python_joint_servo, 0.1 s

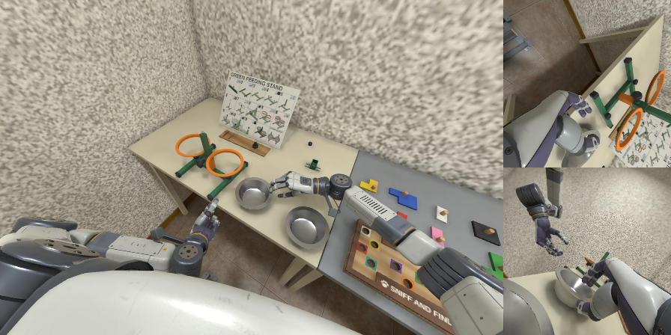R joints 46 27 -69 72 141 -54 -99, 500 33 924, -8 68 -73, -8 73 68, 34, tips 15 23 124, 24 71 125, 6 71 125, -10 40 66, -22 39 59. L joints 11 59 -79 137 -36 -87 -111, 370 237 944, 100 -9 0, -4 -42 90, 46, tips 15 -17 125, 24 -77 126, 7 -77 125, -9 -40 66, -22 -39 60. Torso joints 791. Base. Head 17 50. Camera 124 21 1499, 62 19 -76, 29 -96 0
right.servo_j([0.796, 0.479, -1.200, 1.259, 2.460, -0.937, -1.731])
right.gripper.move(0.034)
right.move_thumb(0.015, 0.023, 0.124)
right.move_index(0.024, 0.071, 0.125)
right.move_middle(0.006, 0.071, 0.125)
right.move_ring(-0.010, 0.040, 0.066)
right.move_little(-0.022, 0.039, 0.059)
left.servo_j([0.194, 1.021, -1.372, 2.393, -0.624, -1.525, -1.945])
left.gripper.move(0.046)
left.move_thumb(0.015, -0.017, 0.125)
left.move_index(0.024, -0.077, 0.126)
left.move_middle(0.007, -0.077, 0.125)
left.move_ring(-0.009, -0.040, 0.066)
left.move_little(-0.022, -0.039, 0.060)
torso.move(0.791)
base.move(0.000, 0.000, 0.000)
head.move(0.291, 0.865)

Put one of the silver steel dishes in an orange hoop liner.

right.servo_j([0.778, 0.430, -1.198, 1.206, 2.446, -0.935, -1.757])
right.gripper.move(0.033)
right.move_middle(0.006, 0.072, 0.125)
right.move_little(-0.021, 0.039, 0.059)
left.servo_j([0.194, 1.020, -1.372, 2.394, -0.625, -1.527, -1.946])
left.move_thumb(0.015, -0.016, 0.124)
left.move_middle(0.007, -0.078, 0.125)
left.move_little(-0.021, -0.039, 0.060)
